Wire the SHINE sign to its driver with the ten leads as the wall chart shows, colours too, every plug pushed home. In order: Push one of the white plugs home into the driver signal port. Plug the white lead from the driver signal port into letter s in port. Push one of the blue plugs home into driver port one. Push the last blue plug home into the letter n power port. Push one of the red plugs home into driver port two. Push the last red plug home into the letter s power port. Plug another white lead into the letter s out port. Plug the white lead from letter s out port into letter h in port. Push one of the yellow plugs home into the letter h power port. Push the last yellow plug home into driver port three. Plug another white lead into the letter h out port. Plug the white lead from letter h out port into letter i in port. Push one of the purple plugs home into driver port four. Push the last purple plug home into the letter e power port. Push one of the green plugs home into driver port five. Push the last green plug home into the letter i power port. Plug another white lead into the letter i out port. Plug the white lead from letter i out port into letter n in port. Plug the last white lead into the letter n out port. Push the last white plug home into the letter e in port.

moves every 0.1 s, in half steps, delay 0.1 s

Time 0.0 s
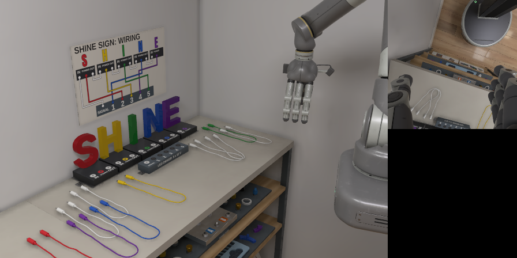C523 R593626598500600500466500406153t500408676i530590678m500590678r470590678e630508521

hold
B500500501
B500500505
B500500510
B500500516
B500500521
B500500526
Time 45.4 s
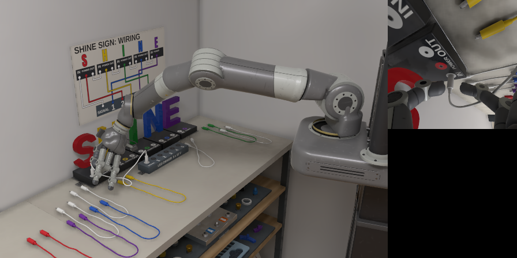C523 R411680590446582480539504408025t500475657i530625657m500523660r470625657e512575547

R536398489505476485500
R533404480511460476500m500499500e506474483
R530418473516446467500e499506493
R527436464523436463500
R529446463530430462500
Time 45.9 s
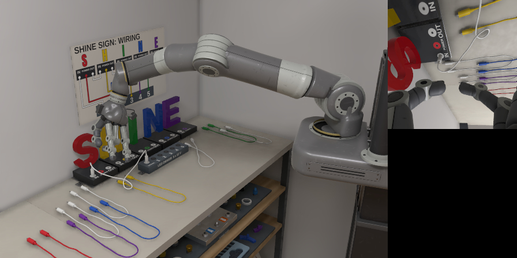C523 R420656584475594476573502432023t500476658i530625657m500522660r470625657e514567544

R529456457536426465500
R525468450541424471500
R522480447544424477500
R519486447545424484500
R519494450546426491500
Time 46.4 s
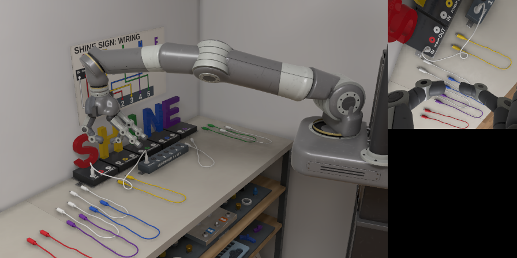C523 R428648572505599509600495496023t500476658i530625657m500522660r470625657e515568530

R519500453547428498500
R518506454545432502500
R518510457541436506500
R517516460538438512500
R516520464533442516500e569466415
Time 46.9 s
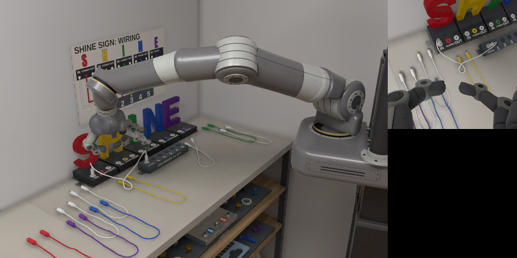C523 R432650561483588544584489554023t500476658i530625657m500522660r470625657e531558497

R514522468529448517500e561472436
R513524472526450517500e552480447
R510530475522452518500
R510534475518456519500
R508536479518458519500
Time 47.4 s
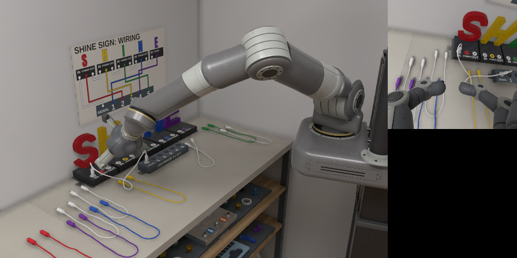C523 R434657554448572546553486583023t500476658i530625657m500522660r470625657e543551486

R507544480516458521500
R502566479513462520500
R500586479509464519500
R496584484505474512500
R496566493
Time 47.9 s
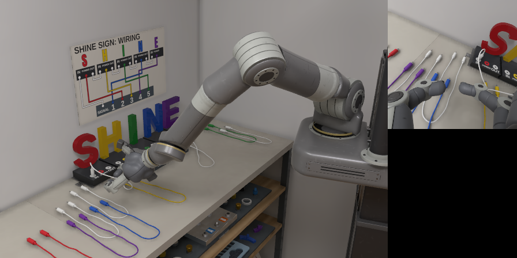C523 R434675549425557532526482595023t500476658i530625657m500522660r470625657e536559488

R496540498500498503500
R500516500
hold
hold
R478522512
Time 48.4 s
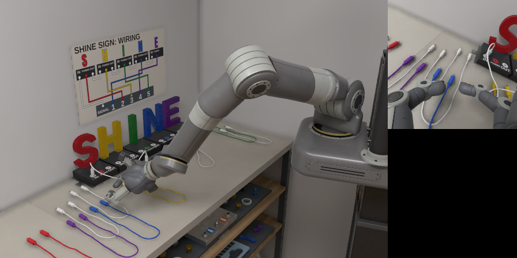C523 R434680548424556531526482595023t500476658i530625657m500522660r470625657e534563488

R458544522
R459554524
R471548516
R485538508
R493530504
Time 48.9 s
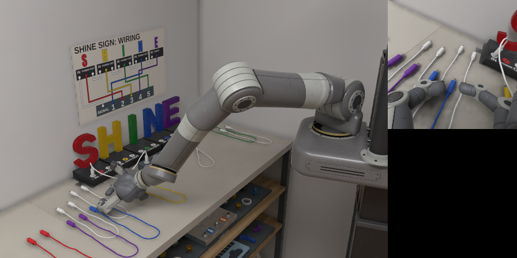C523 R425691553424557531526482595023t500476658i530625657m500522660r470625657e527574492

R497518503e496520498
R501512501e500514494
hold
hold
hold
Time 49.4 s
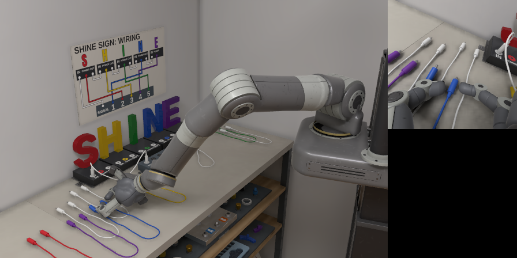C523 R424694553423556531526483595022t500476658i530625657m500522660r470625657e526578493

hold
hold
hold
hold
hold
